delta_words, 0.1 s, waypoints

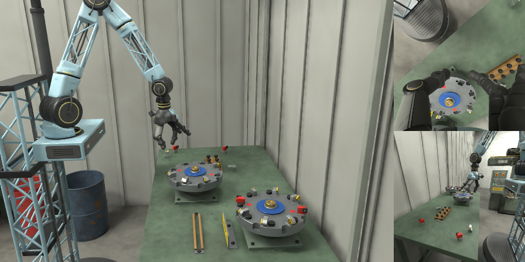R -156 541 1506, 3 100 4, 62 -5 79, 41, tips 0 -33 175, 30 124 157, 0 31 178, -30 125 157. Base. Camera 1595, -1 31 95, 100 3 0

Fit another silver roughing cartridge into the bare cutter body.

R left 20 down 10 away 110 tipnear 1 ccw 16 tipleft 1 close 1t500500500i500499501m500500500r500499500 B500500500
